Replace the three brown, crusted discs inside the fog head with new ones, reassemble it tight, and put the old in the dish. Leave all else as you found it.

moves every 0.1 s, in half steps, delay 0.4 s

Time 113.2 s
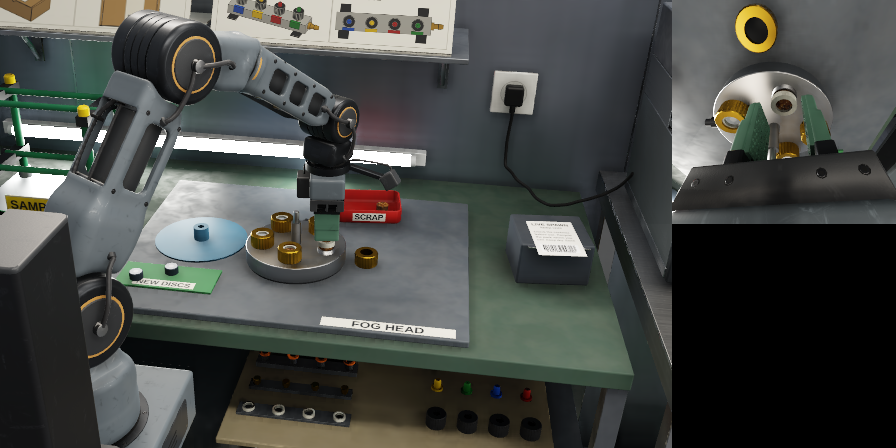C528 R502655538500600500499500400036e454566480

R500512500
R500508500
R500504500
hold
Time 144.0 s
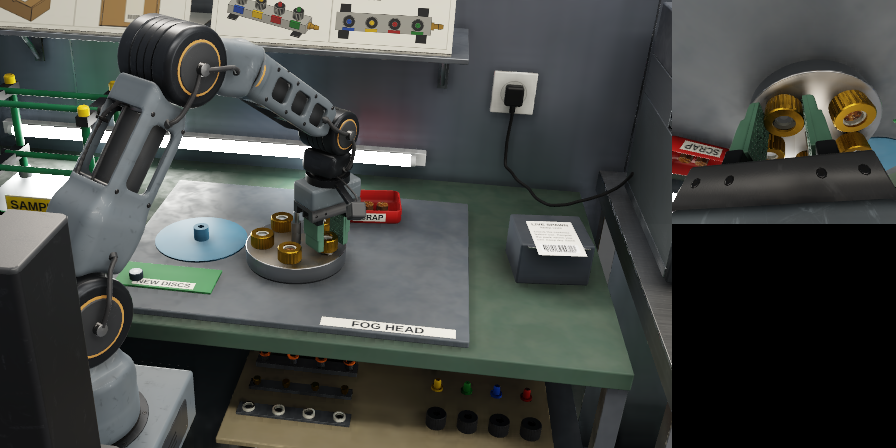C528 R502660538500600500408500460037e455567481

R500502503501614499500
R500502503501612499500
R501502501501612499500
R501502501500614500500
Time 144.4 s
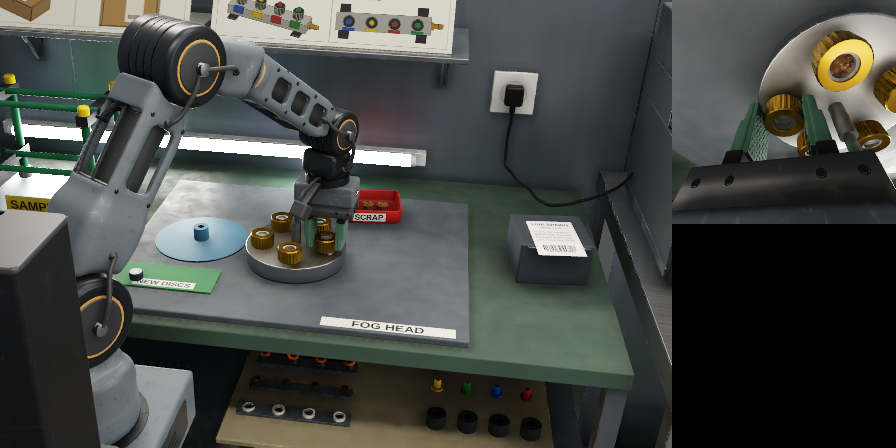C528 R501660538500600500410500543037e455567481

R501502501500614500500
R501502501500614500500
R501502501500614500500
R501502501500614500500
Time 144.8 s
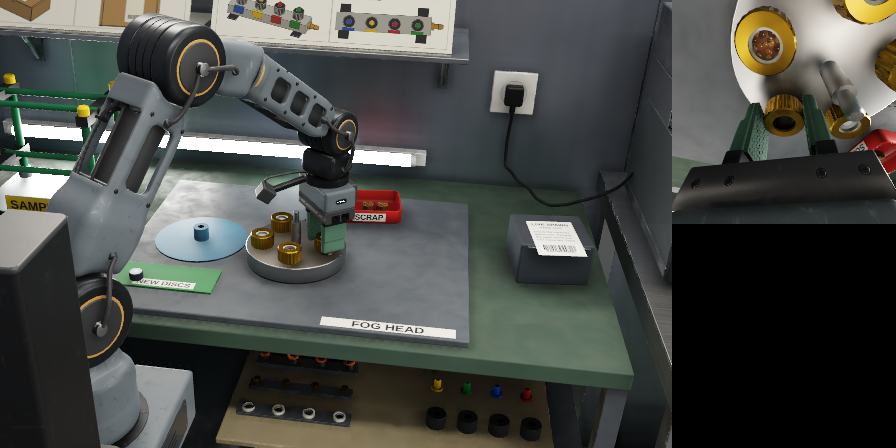C528 R501660538500600500473500596037e455567481

R501502501500612500500
R503502500501612499500
R501502499501612499500
R501502499500612500500
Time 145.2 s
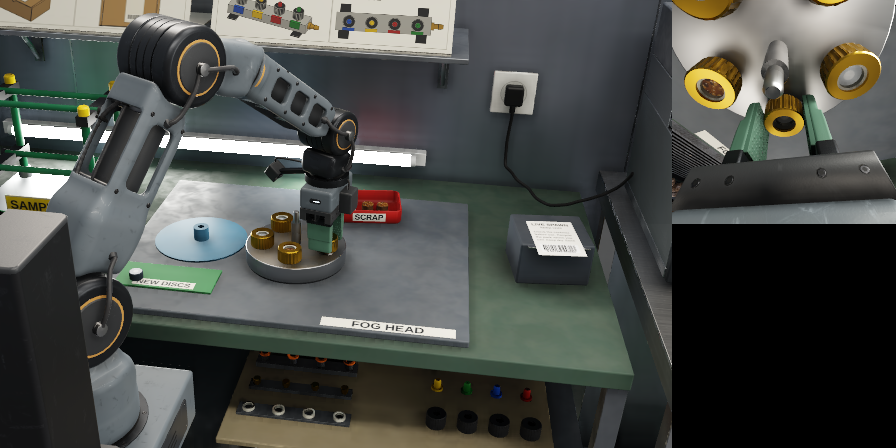C528 R501660538500600500555500583037e455567481

R501502499500612500500
R501502499500606500510
R500502500500572500506
R500502500500526500500
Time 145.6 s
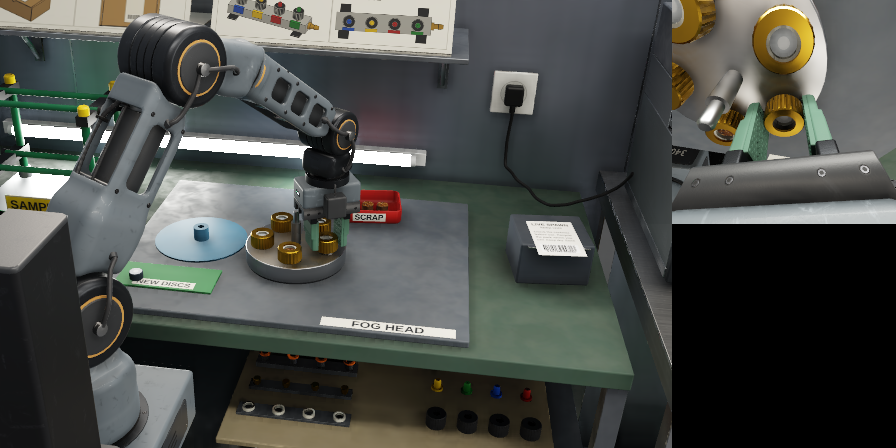C528 R501660538500600500599500513037e455567481

R500502500500462500500
R500500500500410500500
R499498499500388500500
R500498500500384500500
